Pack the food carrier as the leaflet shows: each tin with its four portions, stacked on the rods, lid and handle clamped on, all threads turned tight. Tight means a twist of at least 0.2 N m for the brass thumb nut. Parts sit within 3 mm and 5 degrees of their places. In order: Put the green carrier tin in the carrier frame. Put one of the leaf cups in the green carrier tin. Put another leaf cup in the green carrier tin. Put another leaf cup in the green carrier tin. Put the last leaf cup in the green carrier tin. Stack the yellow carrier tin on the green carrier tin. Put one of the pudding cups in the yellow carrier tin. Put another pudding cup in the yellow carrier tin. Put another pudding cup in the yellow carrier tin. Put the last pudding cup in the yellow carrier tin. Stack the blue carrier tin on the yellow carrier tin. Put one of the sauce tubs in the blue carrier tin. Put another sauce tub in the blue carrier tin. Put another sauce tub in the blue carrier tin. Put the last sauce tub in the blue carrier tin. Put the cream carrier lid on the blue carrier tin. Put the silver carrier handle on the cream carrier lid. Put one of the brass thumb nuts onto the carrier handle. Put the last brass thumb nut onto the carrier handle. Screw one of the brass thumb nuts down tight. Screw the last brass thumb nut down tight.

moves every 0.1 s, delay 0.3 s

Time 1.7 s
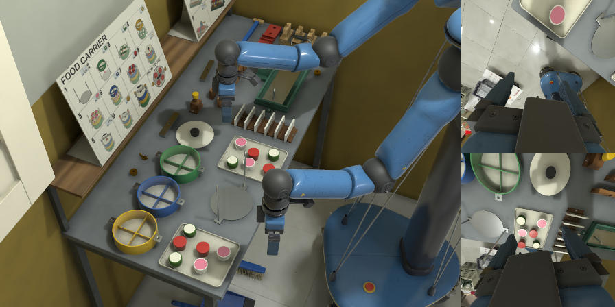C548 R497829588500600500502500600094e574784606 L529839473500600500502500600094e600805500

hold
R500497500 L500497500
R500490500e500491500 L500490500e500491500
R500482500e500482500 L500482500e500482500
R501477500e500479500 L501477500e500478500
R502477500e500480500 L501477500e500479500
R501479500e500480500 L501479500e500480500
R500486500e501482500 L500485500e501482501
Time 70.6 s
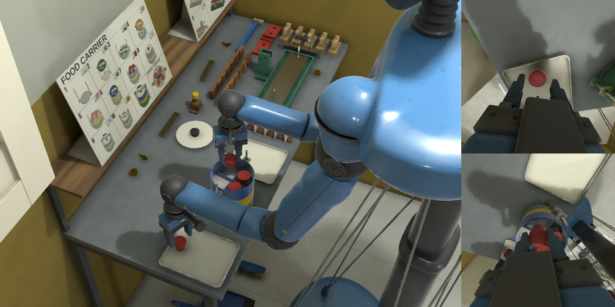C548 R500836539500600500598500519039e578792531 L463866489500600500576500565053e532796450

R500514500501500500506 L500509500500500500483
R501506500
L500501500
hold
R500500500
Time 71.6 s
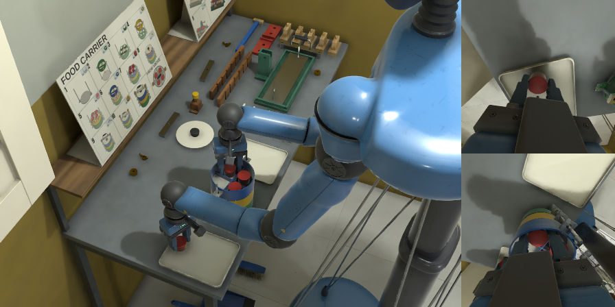C548 R500846540500600501598500519045e579793531 L463871488500600500576500565038e531795450

R499473503500499500505 L502474502
R496478508501496500500 L503476505500497500500
R493488515502493500500 L504481509500493500500
R489498527504488501500 L508482517500488500500
R484503537505483502500 L512479524500484500500
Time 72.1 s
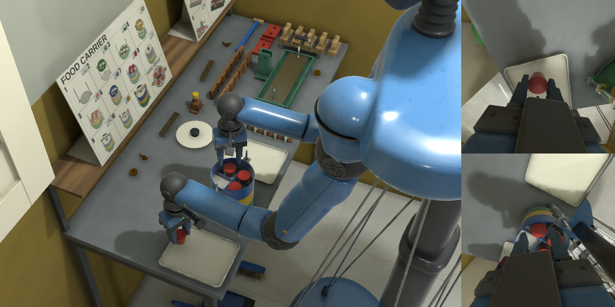C548 R499836541499600501598501521045e578793531 L463861489499600500575501566038e532796449

R480505545506480502500 L516476531500480499500
R478505550507478503500 L518473536500477499500
R477506551507477505500 L518472538500476500500
R477506551507477506500 L519472537500475500500
R476505550506477506500 L519472537500475500500
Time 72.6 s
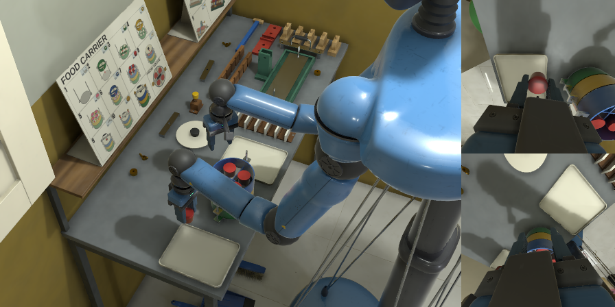C548 R490836559495600509588500548050e571789536 L469849502500600500552500585038e533795453

R476505550506477506500 L520474535500476499500
R476505549506477507500 L524479530500477499500
R477505546505478507500 L528486523501478500500
R481503539503481506500 L528493514501482500500
R485503530502485505500 L525499507500486500500
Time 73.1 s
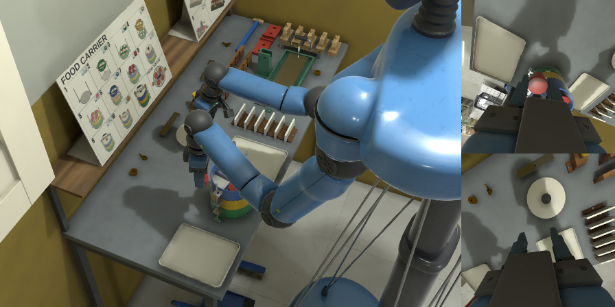C548 R477840587480597514558500581050e563782547 L480834522500600499508501600038e531792463

R490505518502491504500 L516504503500492500500
R495506508501496502500 L507506501500497499500
R498504502 L503504500500499499500
R499501500
hold
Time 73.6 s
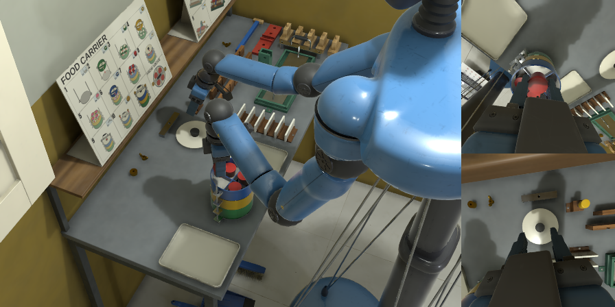C548 R469843604468594511533500594050e556772559 L492833528500600499482501598038e536793465

hold
hold
hold
hold
R501500499
hold
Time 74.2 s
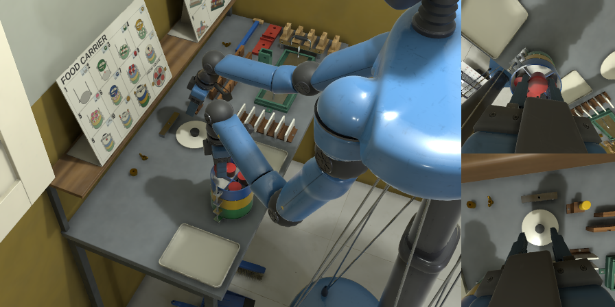C548 R468843604468594511533500595050e555771560 L492834528500600499481501598038e536793464

L500500500
hold
hold
L500505500
L500513500
L500521499
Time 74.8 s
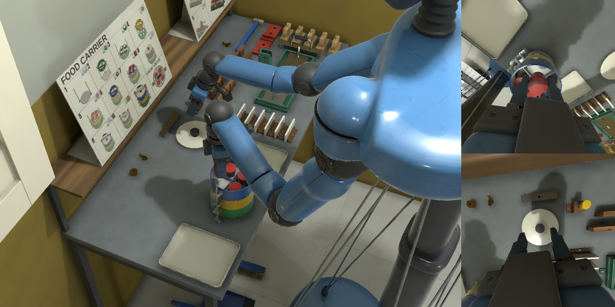C548 R468844604468594511533500594050e555771559 L492834528500600499481501598038e536793464

L500525499
L500521500
L500513500501500500506
L500506500
hold
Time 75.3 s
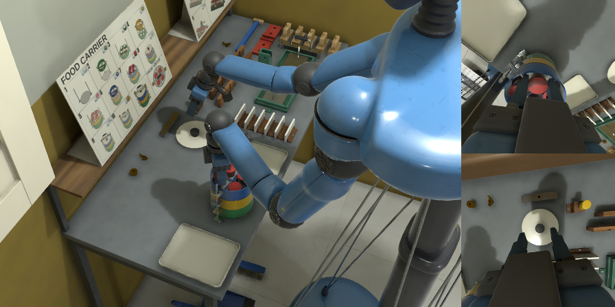C548 R468844604468594511533500594050e555771559 L492844528500600499481501598038e537794463

hold
L501498500
L501493500
L500487500
L498478500
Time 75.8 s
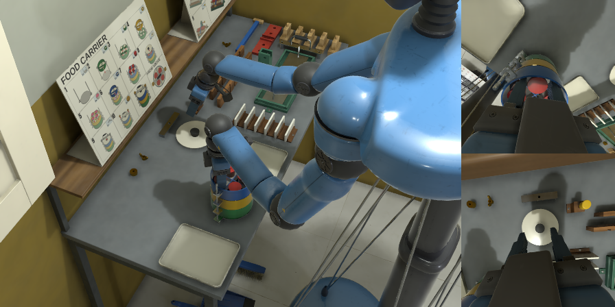C548 R468844604468594511533500594050e555771559 L492846528500600500481500598044e537794463

L497473499
L494478498500504500500
L489487497500508500500
L480494493500514500500
L473498486499520500500
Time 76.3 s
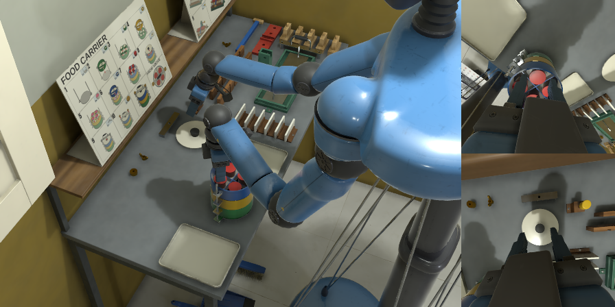C548 R468844604468594511533500594050e555771559 L491836528500600500482500598044e536793464

L475500473500525500500
L480501460500529500500
L485501452500531501500
L487501449500532501500
L488501450499531500500
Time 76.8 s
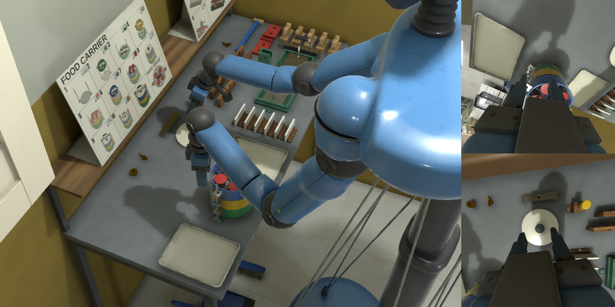C548 R468844604468594511533500594050e555771559 L480834519501600500519500598044e532793462

L489501454499528500500
L491501463499523500500
L493502472499517500500
L496504484500510500500
L499506493500505500500
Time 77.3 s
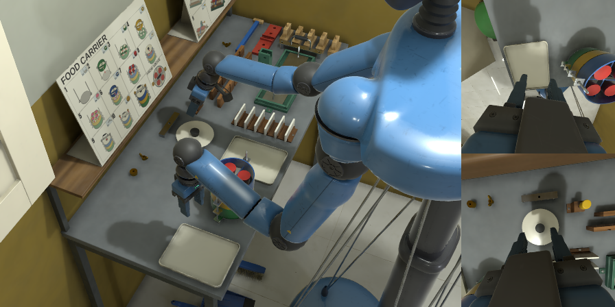C548 R468843604468594511533500595050e555771559 L473835492500600500569500573044e536797450

L500505497
hold
hold
hold
R500501500 L500501500
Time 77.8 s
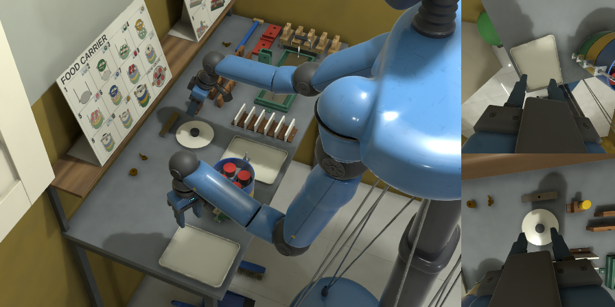C548 R468843604468594511533500594050e555771559 L471837486500600500578500562044e538798446

R500507500e500508500 L500507500e500508500
R500515500e501518500 L500516500e500517500
R500522500e500522500 L500522500e501522500
R499526500e499520501 L500525500e501522499
R500526500e499520500 L500525500e502521499
R501522500e500520500 L500522500e501520500
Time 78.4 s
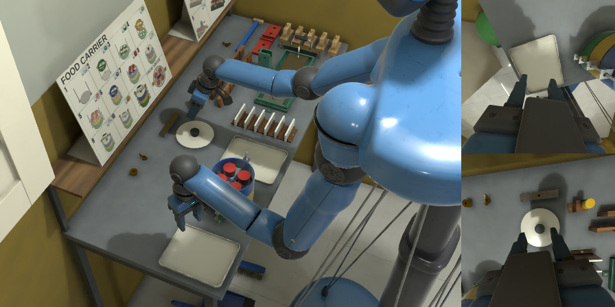C548 R468849604468594511533500594050e555775559 L471842486500600500578500562044e538801446

R500518500e501520500 L500519500e500520500
R500519500e500521500 L501519500e500520500
R500518500e501522499 L500517500e500521500
R500512500e502522499 L500512500e499518501
hold
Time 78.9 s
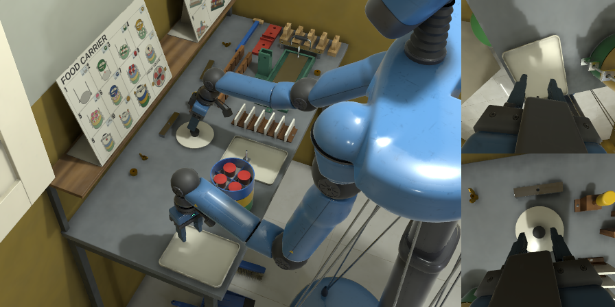C548 R468861604468594511533500594050e555786560 L471854486500600500578500562044e538813446

hold
hold
hold
hold
R500503500
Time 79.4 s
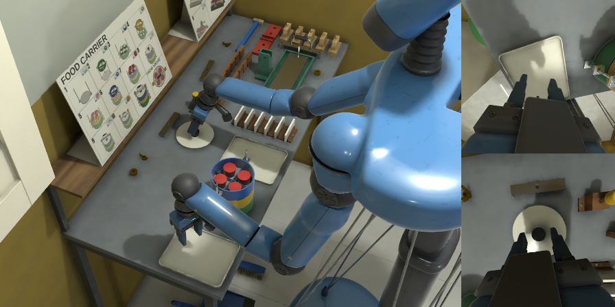C548 R468866604468594511533500594050e555794559 L471859486500600500578500562044e538820446

R500507500
R500511500
R500514500
R500511500
R500507500500500500478
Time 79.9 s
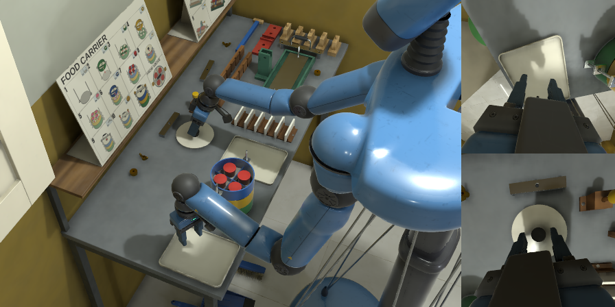C548 R468868604468594511533500594050e555793560 L471859486500600500578500562044e538820446

hold
hold
hold
hold
hold
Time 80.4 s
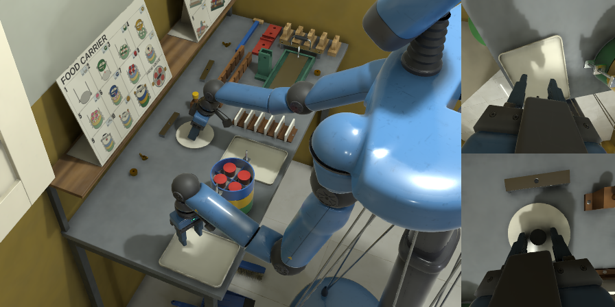C548 R468872604468594511533500594044e553790561 L471859486500600500578500562044e538820446

hold
R500494499500500500493
R500488499
R500485500500500500504
R501485500
R500490500
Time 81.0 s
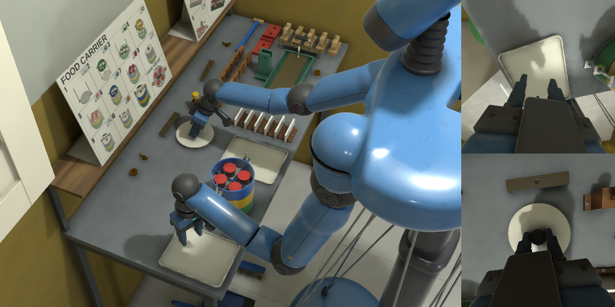C548 R468871604468594511533500594032e553791561 L471859486500600500578500562044e538820446

hold
hold
hold
hold
hold
